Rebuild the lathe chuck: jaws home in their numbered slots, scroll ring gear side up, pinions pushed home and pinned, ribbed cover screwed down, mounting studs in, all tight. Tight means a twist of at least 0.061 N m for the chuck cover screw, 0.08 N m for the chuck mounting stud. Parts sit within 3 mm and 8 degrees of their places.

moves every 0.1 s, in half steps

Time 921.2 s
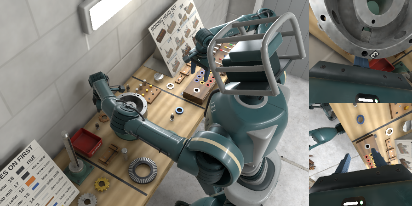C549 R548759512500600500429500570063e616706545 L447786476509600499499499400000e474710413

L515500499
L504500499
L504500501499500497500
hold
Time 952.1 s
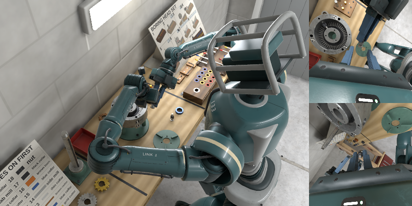C549 R497754468463557427578562509016e584725544 L494748460522591536595489471040e464694368

hold
hold
hold
L503514505
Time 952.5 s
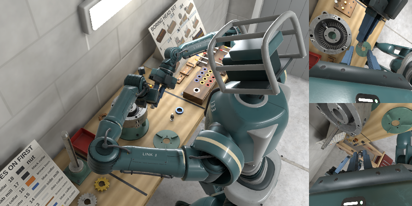C549 R497755468463557426578562509016e584726544 L494748460522591536595489471040e464694368

L505526510
L506534515501500498500
L508534515
L507530511
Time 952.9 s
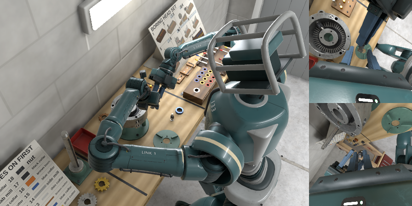C549 R497755468463557426578562509016e584726544 L496755463523591536595488471040e463697371

L506524508
L503514505
hold
hold
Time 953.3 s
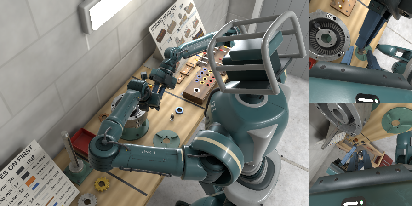C549 R497754468463557426578562509016e584726544 L496758464522591536595488471040e463699373

L500500500500500500460
hold
hold
hold
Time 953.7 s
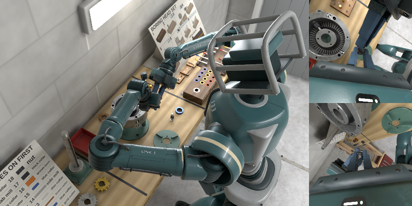C549 R497755468463557426578562509016e584726544 L496758464522591536595488471017e463699373

hold
hold
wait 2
R501500498500500500519
hold
